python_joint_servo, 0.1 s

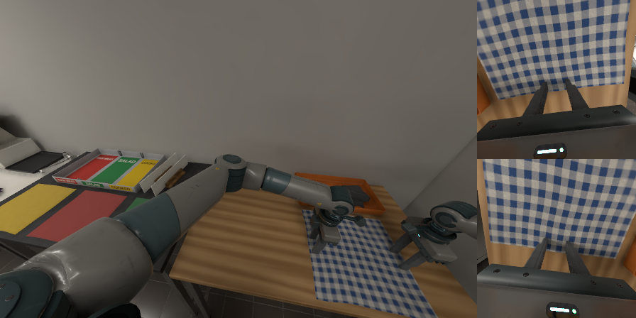R joints 86 61 -109 96 -95 68 -63, 581 -441 833, 0 0 -100, 99 16 0, 46. L joints 77 -3 -97 83 -103 82 7, 533 -147 833, 0 0 -100, -99 -16 0, 46. Torso joints 731. Base. Camera 137 27 1473, 76 27 -59, 34 -94 0
right.servo_j([1.504, 1.058, -1.895, 1.675, -1.656, 1.192, -1.091])
right.gripper.move(0.046)
left.servo_j([1.338, -0.050, -1.689, 1.452, -1.795, 1.439, 0.124])
left.gripper.move(0.046)
torso.move(0.731)
base.move(0.000, 0.000, 0.000)

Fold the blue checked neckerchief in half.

right.servo_j([1.501, 1.057, -1.896, 1.672, -1.656, 1.189, -1.094])
right.gripper.move(0.041)
left.servo_j([1.335, -0.052, -1.691, 1.448, -1.797, 1.438, 0.123])
left.gripper.move(0.041)
